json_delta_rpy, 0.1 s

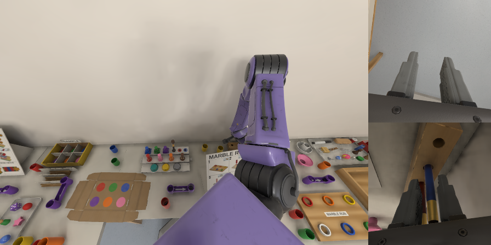R 235 -609 85, -9 -44 -89, 98 -18 0, 25. L 267 538 161, 0 0 -100, -90 44 0, 33. Base. Head -38 48. Camera 112 -50 765, 53 -41 -74, -62 -79 0

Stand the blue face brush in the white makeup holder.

{"right": {"position": {"x": 0.2, "y": 0.4, "z": 0.3}}}
